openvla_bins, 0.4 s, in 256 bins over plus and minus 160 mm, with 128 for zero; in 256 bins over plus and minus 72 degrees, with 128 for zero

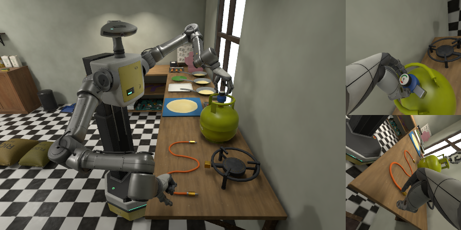R -10 339 712, 43 81 40, 11 -49 87, 17, tips 15 27 134, 16 74 136, 7 47 80, -11 44 71. L 300 -140 1062, 2 87 49, -85 -25 47, 44, tips 14 -21 134, 25 -81 136, 7 -81 135, -11 -43 71. Base. Camera 732, -3 -87 -49

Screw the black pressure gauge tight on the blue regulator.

128 129 128 128 128 128 42 128 128 128 128 128 128 128 128 128 128 128 128 128 128 127 126 58 89 107 128 128 128 128 128 128 128 128 128 128 128 128 128 128 128
